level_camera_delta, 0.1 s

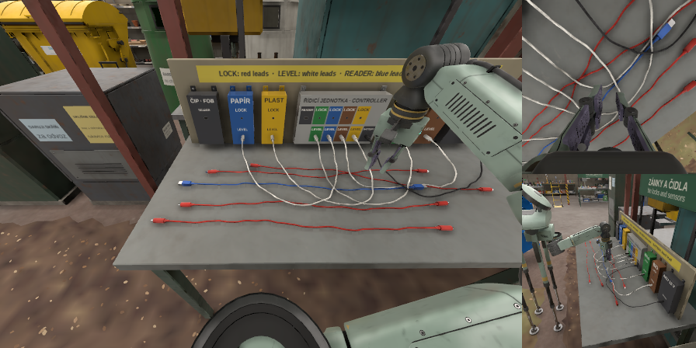R 336 313 390, 6 100 5, 67 0 -75, 23. Base. Head 0 42. Camera 408, 0 67 74, 100 0 0

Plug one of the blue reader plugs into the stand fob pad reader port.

R461500501500482501500 B500500500
